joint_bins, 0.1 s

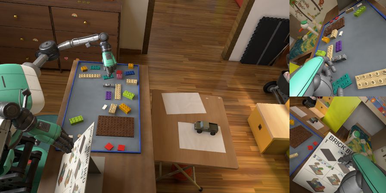R joints 160 62 -67 118 -75 112 -120, 423 -206 1033, 0 0 -100, 100 0 0, 96, tips 15 -12 123, 21 106 124, 4 106 125, -13 107 122, -28 104 102. L joints 128 79 -83 75 122 -93 -65, 562 453 816, -1 0 -100, -39 92 0, 27, tips 16 -18 107, 16 -76 107, 6 -44 74, -10 -41 66, -21 -39 60. Torso joints 25. Base. Camera 648 -717 1821, 10 70 -71, 99 -3 11

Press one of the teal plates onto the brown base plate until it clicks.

128 128 128 128 128 128 128 255 128 128 128 128 128 128 128 128 128 128 128 128 128 128 128 128 128 128 128 128 128 128 72 128 128 128 128 128 128 128 128 128 128 128 128 128 128 128 128 128 128 128
